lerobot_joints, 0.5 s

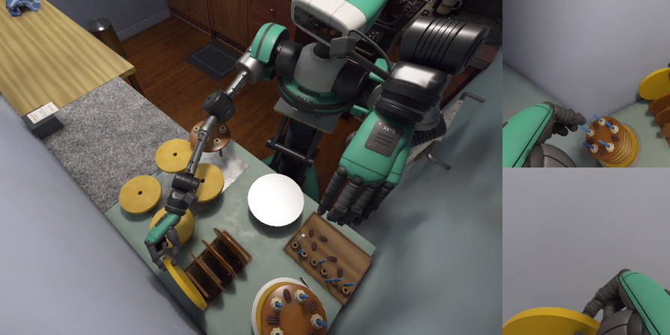R joints 77 11 -51 42 29 -30 77, 825 -83 213, 54 58 -61, 83 -50 26, 1, tips 14 35 124, 16 59 125, 7 44 65, -10 41 57, -21 41 52. L joints 119 21 -48 55 57 -111 23, 565 189 534, 0 0 -100, -100 0 0, 96, tips 15 12 123, 21 -106 124, 4 -106 125, -13 -107 122, -28 -104 102. Torso joints 276. Base. Camera 790 142 887, -44 -24 -87, -50 87 1
{"right_j1.pos": 77.1, "right_j2.pos": 11.2, "right_j3.pos": -50.7, "right_j4.pos": 42.4, "right_j5.pos": 28.8, "right_j6.pos": -29.9, "right_j7.pos": 76.5, "right_grip.pos": 1, "right_thumb_x.pos": 13.9, "right_thumb_y.pos": 35.2, "right_thumb_z.pos": 123.7, "right_index_x.pos": 15.7, "right_index_y.pos": 58.5, "right_index_z.pos": 125.2, "right_middle_x.pos": 6.8, "right_middle_y.pos": 44.3, "right_middle_z.pos": 64.8, "right_ring_x.pos": -9.6, "right_ring_y.pos": 41.0, "right_ring_z.pos": 57.0, "right_little_x.pos": -21.5, "right_little_y.pos": 40.9, "right_little_z.pos": 52.1, "left_j1.pos": 119.4, "left_j2.pos": 20.7, "left_j3.pos": -48.4, "left_j4.pos": 54.7, "left_j5.pos": 57.0, "left_j6.pos": -111.1, "left_j7.pos": 23.2, "left_grip.pos": 100, "left_thumb_x.pos": 15.1, "left_thumb_y.pos": 12.0, "left_thumb_z.pos": 123.1, "left_index_x.pos": 21.1, "left_index_y.pos": -105.6, "left_index_z.pos": 124.2, "left_middle_x.pos": 4.0, "left_middle_y.pos": -106.2, "left_middle_z.pos": 125.3, "left_ring_x.pos": -12.5, "left_ring_y.pos": -106.9, "left_ring_z.pos": 121.5, "left_little_x.pos": -28.1, "left_little_y.pos": -104.4, "left_little_z.pos": 102.2, "t1.pos": 276.1, "forward.pos": 0.0, "left.pos": 0.0, "turn_left.pos": 0.0}

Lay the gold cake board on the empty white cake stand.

{"right_j1.pos": 78.3, "right_j2.pos": 18.4, "right_j3.pos": -52.3, "right_j4.pos": 70.7, "right_j5.pos": 12.2, "right_j6.pos": -52.8, "right_j7.pos": 87.5, "right_grip.pos": 0, "right_thumb_x.pos": 16.4, "right_thumb_y.pos": 49.0, "right_thumb_z.pos": 119.4, "right_index_x.pos": 17.9, "right_index_y.pos": 45.2, "right_index_z.pos": 120.6, "right_middle_x.pos": 6.7, "right_middle_y.pos": 44.8, "right_middle_z.pos": 62.7, "right_ring_x.pos": -10.1, "right_ring_y.pos": 41.6, "right_ring_z.pos": 56.2, "right_little_x.pos": -21.4, "right_little_y.pos": 41.3, "right_little_z.pos": 50.9, "left_j1.pos": 118.4, "left_j2.pos": 20.7, "left_j3.pos": -48.2, "left_j4.pos": 55.3, "left_j5.pos": 56.0, "left_j6.pos": -108.5, "left_j7.pos": 25.1, "left_grip.pos": 100, "left_thumb_x.pos": 15.1, "left_thumb_y.pos": 12.0, "left_thumb_z.pos": 123.1, "left_index_x.pos": 21.1, "left_index_y.pos": -105.6, "left_index_z.pos": 124.2, "left_middle_x.pos": 4.0, "left_middle_y.pos": -106.2, "left_middle_z.pos": 125.3, "left_ring_x.pos": -12.5, "left_ring_y.pos": -106.9, "left_ring_z.pos": 121.5, "left_little_x.pos": -28.1, "left_little_y.pos": -104.4, "left_little_z.pos": 102.2, "t1.pos": 276.2, "forward.pos": 0.1, "left.pos": 0.0, "turn_left.pos": 0.0}
